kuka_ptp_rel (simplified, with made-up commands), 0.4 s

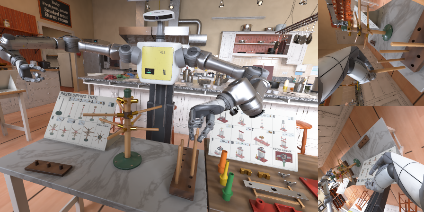R joints 46 93 -54 66 152 -97 52, 485 -551 379, -23 97 -3, 32 4 -95, 13, tips 15 30 134, 17 71 136, 7 47 80, -11 43 71. L joints 39 68 -51 87 -52 39 54, 670 284 240, 69 -17 -70, 24 97 0, 1, tips 16 -38 134, 17 -61 136, 7 -49 68, -11 -47 60. Torso joints 794. Base. Camera 1145 251 471, -94 -20 -27, -23 97 6

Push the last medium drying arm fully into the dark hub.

R: PTP_REL {A1 0.03, A2 -0.05, A3 0.00, A4 -0.06, A5 -0.03, A6 -0.03, A7 0.02}
R: GRIP(13.0)
L: PTP_REL {A1 7.52, A2 4.65, A3 -0.46, A4 2.44, A5 0.73, A6 4.27, A7 9.32}
L: GRIP(0.0)
L: SET_thumb({thumb_x 0.9, thumb_y -2.1, thumb_z -0.8})
L: SET_index({index_x 0.9, index_y 2.7, index_z -0.7})
